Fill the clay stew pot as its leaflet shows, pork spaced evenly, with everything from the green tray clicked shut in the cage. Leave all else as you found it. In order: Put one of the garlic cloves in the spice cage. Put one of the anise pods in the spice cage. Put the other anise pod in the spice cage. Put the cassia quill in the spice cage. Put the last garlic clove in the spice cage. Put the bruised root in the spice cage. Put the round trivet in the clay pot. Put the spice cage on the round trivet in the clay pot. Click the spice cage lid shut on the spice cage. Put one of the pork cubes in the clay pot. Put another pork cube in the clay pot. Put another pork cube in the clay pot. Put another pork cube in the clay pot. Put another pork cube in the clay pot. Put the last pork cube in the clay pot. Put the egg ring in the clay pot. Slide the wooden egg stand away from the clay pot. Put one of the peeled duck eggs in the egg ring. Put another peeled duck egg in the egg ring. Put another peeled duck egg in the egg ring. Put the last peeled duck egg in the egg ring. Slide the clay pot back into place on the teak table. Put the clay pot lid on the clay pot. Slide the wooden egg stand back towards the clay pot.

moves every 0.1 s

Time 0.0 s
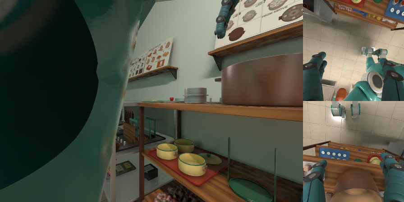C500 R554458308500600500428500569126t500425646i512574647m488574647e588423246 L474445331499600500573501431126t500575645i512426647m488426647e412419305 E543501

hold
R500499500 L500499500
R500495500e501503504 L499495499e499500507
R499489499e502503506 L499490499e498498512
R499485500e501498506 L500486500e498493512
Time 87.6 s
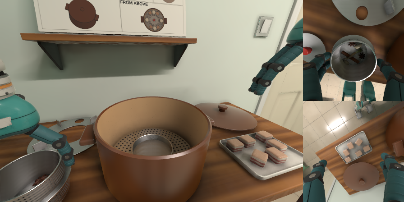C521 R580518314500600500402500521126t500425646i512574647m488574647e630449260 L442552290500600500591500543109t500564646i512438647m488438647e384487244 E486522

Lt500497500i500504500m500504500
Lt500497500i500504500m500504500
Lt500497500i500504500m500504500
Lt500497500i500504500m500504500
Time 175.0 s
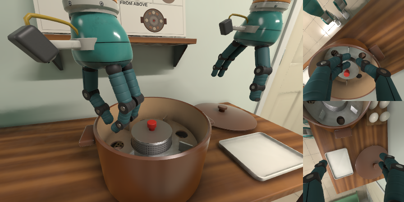C521 R554516329492598518492482598126t500426645i512570647m488571647e619452276 L483527297503600505412500548011t500514645i512485646m488486646e412473268 E486522

R466494518505542512500t500499500 L446471498499495500500
R468496516504540512500 L440484492498494501500m500499500
R469499518504540513500 L438490487499494501500t500501500
R469507519503541515500 L437496483498494501500
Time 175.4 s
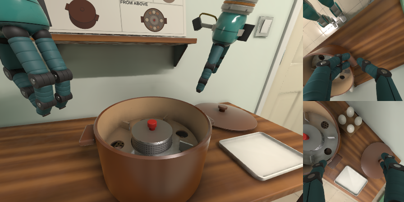C521 R539515339489594531560481578126t500425645i512575647m488574646e611453284 L455518293502600504408500539015t500517646i512484647m488484646e393468256 E486522

R469515521502542516500 L437500481498493500500
R469519522502541517500e475514519 L438501480498494500500
R469523522502538516500e474516518 L438501479498494501500
R470525522502532514500e472519517 L439500480499494501500
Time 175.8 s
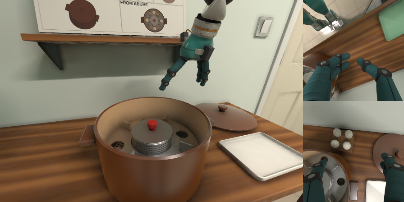C521 R525523349488591541595499532126t500425645i512574647m488574646e601459292 L427518284501600501405501530016t500517646i512484647m488484646e376466234 E486522

R471529522501522509500 L440500481499495501500
R472528523500511504500 L445499482499496501500
R473529523500504501500 L457499486499497501500
R475530523500502499500 L470499491499498500500
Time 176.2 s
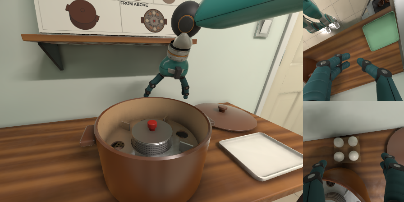C521 R513536359490590542599504516126t500425645i512574647m488574646e586469299 L406518277500600500403500525016t500517646i512484647m488484646e368461215 E486522

R476531524499501498500 L485499496
R478532522499500497500 L495500499
R485529518499500497500e467516504
R491523513499500498500e476512502
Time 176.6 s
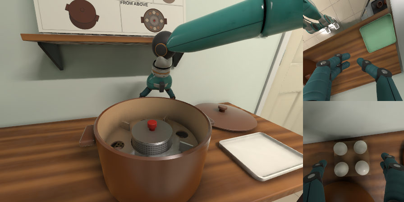C521 R505549368494591540599500515126t500425645i512574647m488574646e570477303 L403518277501600500403501525016t500517646i512484647m488484646e368460211 E486522

R496512507e488507501
R499505502
hold
hold
R497508502500499500500
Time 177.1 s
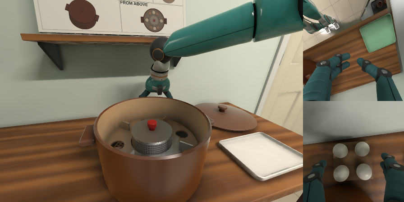C521 R505551369494591540599500515126t500425645i512574647m488574646e566479303 L404517277500600500403501525016t500517646i512484647m488484646e367460212 E486522

R494517505500498500500
R495521507
R497520508501499500500
R499516507
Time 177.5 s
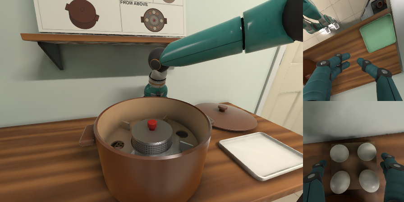C521 R503559372493591540598500517126t500425645i512574647m488574646e562484302 L404517277501600500403501525016t500517646i512484647m488484646e368460212 E486522

R500513505
R500507503
hold
hold
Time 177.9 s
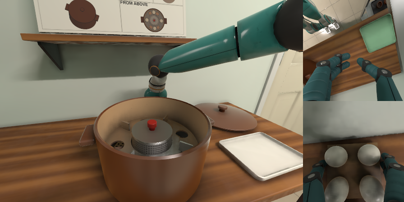C521 R503562373493591540598500518126t500425645i512574647m488574646e560487302 L404517277501600500403501525016t500517646i512484647m488484646e367460212 E486522

Rt500505501i500495500m500495501
Rt500506500m500494500
Rt500505500m500495500
Rt500501500i500496500m500496500
Rt500498500i500496500m500501500
Rt500500501i500501499m500499500
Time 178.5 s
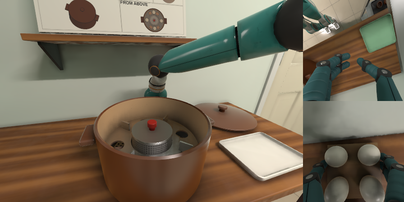C521 R503562373493591540598500517124t500428645i512568647m488569646e560487302 L404517277501600500403501525016t500517646i512484647m488484646e367460212 E486522

Rt500507502i500498501m500495501
R499500500t500512503i500493502m500490502
Rt500515503i500489503m500488503
Ri500489503m500487503
Rt500514503i500488503
Rm500487503
hold
R501500500
R507500502
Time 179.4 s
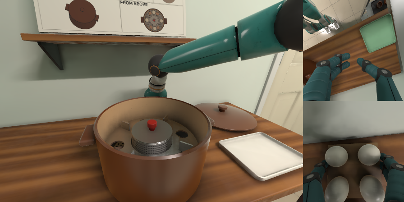C521 R503562373493591540598500518119t500431646i512567647m488567647e560487302 L404517277501600500403501525016t500517646i512484647m488484646e367460212 E486522

R516500504
R525500506
R529500506e521495500
R530500504
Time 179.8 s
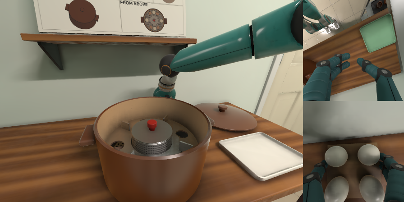C521 R513562375493591541598500517119t500431646i512567647m488567647e566486302 L404517277501600500403501525016t500517646i512484647m488484646e367460212 E486522

R531500503t500515503i500490502
R529500499
R528500496
R522500492
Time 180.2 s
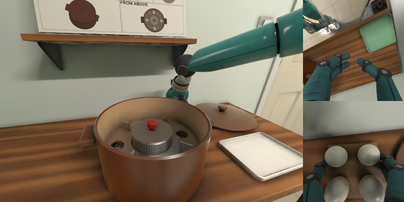C521 R526562374493591541598500518119t500431646i512567647m488567647e578485300 L404518277501600500403501525016t500517646i512484647m488484646e367460212 E486522

R514500490
R506500493
R502500497
hold
hold
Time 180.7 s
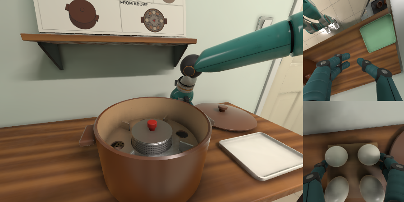C521 R528562372493591541598500518121t500430646i512568647m488568647e583484299 L404518277501600500403501525016t500517646i512484647m488484646e367460212 E486522

Rt500507502i500495502m500494502
Rt500499500i500499500m500500501
Rt500498500i500501500m500501500
Rt500498500i500503500m500502500
Rt500497500i500504500m500503500
Rt500497500m500504500
Ri500502500m500503500
hold
R501491497t500509500i500492500m500491500
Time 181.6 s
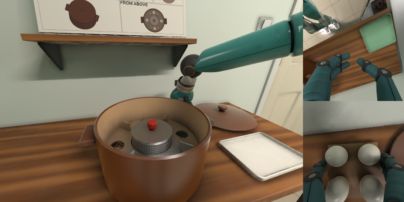C521 R528562372493591540598500518126t500426646i512573647m488573647e583484299 L404518277501600500403501525016t500517646i512484647m488484646e368460212 E486522

R502477490499498499500t500512500i500488500m500488500e512482499
R503464486498490497500t500511499i500489499m500489499e517473498
R503458483496480494500t500508499i500490499m500505499
R509465484495473493500t500506500i500489500
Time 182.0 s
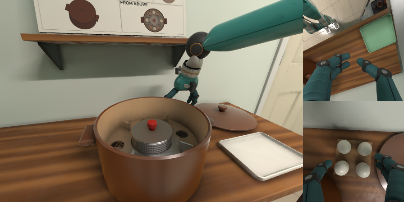C521 R529547365491593536593495537105t500440645i512557646m488566647e589475299 L404517277501600500403501525016t500517646i512484647m488484646e367460212 E486522

R518478487495470493500t500506500i500488500
R524492488496472494500t500506500i500488500m500502500
R523498488497476496500t500507500i500488500
R517500491498484498500t500506500i500489500
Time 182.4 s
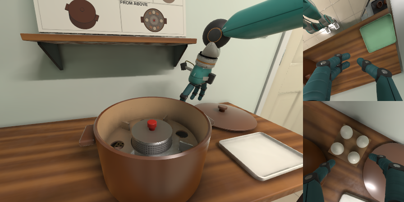C521 R539543360486595526572491569092t500448646i512543647m488570646e598470295 L404517277501600500403501525016t500517646i512484647m488484646e367460212 E486522

R508500496499493499500t500506500i500495500
R502500499t500505500i500496500
Rt500505500
Rt500505500
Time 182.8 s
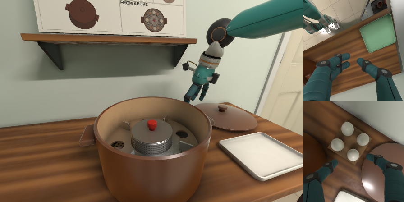C521 R540543359486596525569491572083t500454646i512538647m488570646e600470294 L404517277501600500403501525016t500517646i512484647m488484646e367460212 E486522

Rt500505500
Rt500505500i500499500
Rt500504500
Rt500503500
Rt500503500
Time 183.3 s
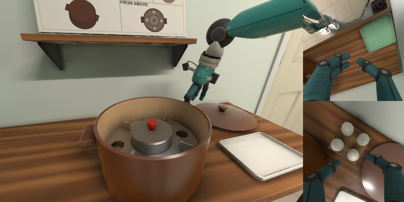C521 R540543359486596525569491572076t500460646i512537647m488570646e600470294 L404517277501600500403501525016t500517646i512484647m488484646e367460212 E486522

Rt500503500
Rt500506499i500493499m500492502
Rt500501500i500499500m500496500
Ri500501500m500489500
Rm500490499
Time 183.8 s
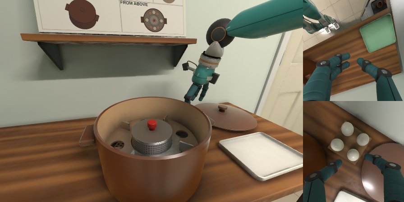C521 R540543359486596525569491572069t500463645i512535646m488563647e600470294 L404517277501600500403501525016t500517646i512484647m488484646e367460212 E486522

Rm500489500
Rm500489500
Rm500488500
Rm500489500
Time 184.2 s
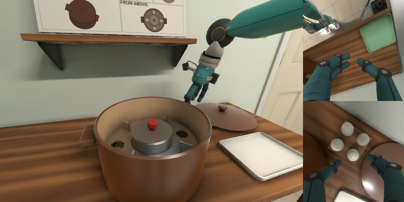C521 R540543359486596525569491572063t500462646i512536646m488549647e600470294 L404517277501600500403501525016t500517646i512484647m488484646e367460212 E486522

R500501500m500488500
R499509502t500510498i500493499m500495500
R498520504t500500499i500501500m500499500e492508504
R497527504t500498500i500502500m500497500
